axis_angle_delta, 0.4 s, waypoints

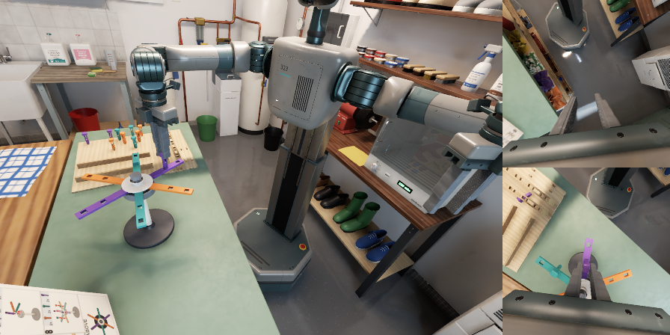R 621 -137 1164, 0 1 -100, -11 99 1, 17. L 362 553 1272, -1 0 -100, -70 71 1, 44. Base. Camera 912 448 1595, -63 -49 -60, -67 74 10

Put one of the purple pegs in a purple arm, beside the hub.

right position: 0.0 0.0 -2.5; rotation: -0.80 0.00 -0.60 0.8; gripper: 0.9
left position: 0.0 -0.1 0.0
base: 0.0 0.0 0.0
